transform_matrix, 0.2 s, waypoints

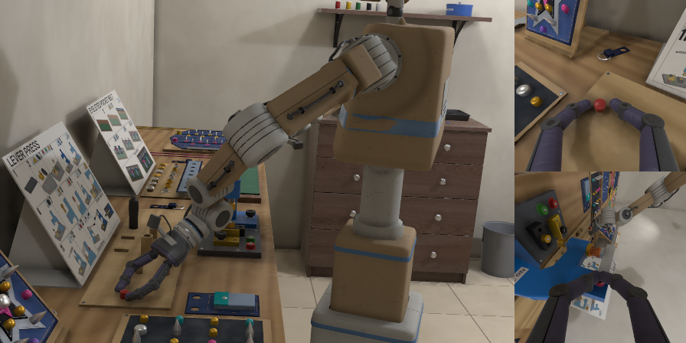R 344 40 206, 26 94 -21, -10 24 97, 0, tips 0 -6 145, 0 4 145. L 410 537 14, 46 68 -57, 82 -57 0, 27, tips 0 22 146, 0 -21 147. Base. Camera -182 1578 562, 30 -92 -24, -95 -32 5
right matrix: -0.962 -0.097 0.257 0.344 0.227 0.242 0.943 0.040 -0.153 0.965 -0.211 0.206; gripper: 0.000; thumb: 0.000 -0.006 0.145; index: 0.000 0.004 0.145
left matrix: 0.326 0.824 0.464 0.410 0.471 -0.567 0.676 0.537 0.820 -0.002 -0.573 0.014; gripper: 0.027; thumb: 0.000 0.022 0.146; index: 0.000 -0.021 0.147
base: 0.000 0.000 0.000

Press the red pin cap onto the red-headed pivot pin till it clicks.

right matrix: -0.961 -0.096 0.260 0.345 0.230 0.244 0.942 0.040 -0.154 0.965 -0.212 0.206; thumb: 0.000 0.013 0.134; index: 0.000 -0.022 0.129
left matrix: 0.327 0.823 0.464 0.410 0.472 -0.568 0.675 0.536 0.819 -0.002 -0.574 0.014; gripper: 0.026; thumb: 0.000 0.021 0.146
